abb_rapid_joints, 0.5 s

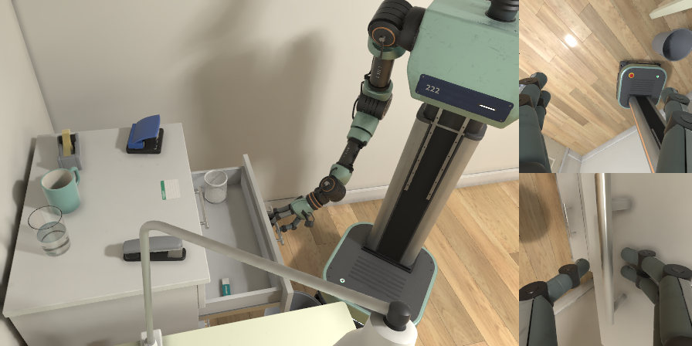R joints -23 0 79 -67 -36 95, 340 -366 33, 54 -54 -65, 46 -46 76, 36, tips 0 -27 145, 12 26 147, -12 26 147. L joints -23 136 122 119 -47 120, 411 362 456, 0 0 -100, 0 -100 0, 126, tips 0 75 145, 12 -74 147, -12 -74 147. Torso joints 734. Camera 1203 1 1155, -65 -33 -69, -52 85 7
T_ROB_R: MoveAbsJ [-23.5,0.3,79.0,-66.8,-35.7,95.4], vmax, fine, tool0;
T_ROB_R: g_MoveTo 35.8;
T_ROB_R: Set_thumb [0.0,-27.3,144.9];
T_ROB_R: Set_index [11.5,25.6,146.9];
T_ROB_R: Set_middle [-11.5,25.6,147.0];
T_ROB_L: MoveAbsJ [-23.1,136.4,121.8,119.5,-46.9,119.9], vmax, fine, tool0;
T_ROB_L: g_MoveTo 126.1;
T_ROB_L: Set_thumb [0.0,75.2,145.4];
T_ROB_L: Set_index [11.5,-74.1,146.5];
T_ROB_L: Set_middle [-11.5,-74.1,146.5];
Set_torso [733.9];

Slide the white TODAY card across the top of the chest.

T_ROB_R: MoveAbsJ [-32.1,1.2,102.6,-39.6,-47.7,68.9], vmax, fine, tool0;
T_ROB_R: g_MoveTo 71.8;
T_ROB_R: Set_thumb [0.0,-45.7,145.4];
T_ROB_R: Set_index [11.5,43.7,146.3];
T_ROB_R: Set_middle [-11.5,43.7,146.4];
T_ROB_L: MoveAbsJ [-23.2,136.5,121.7,119.7,-46.8,119.7], vmax, fine, tool0;
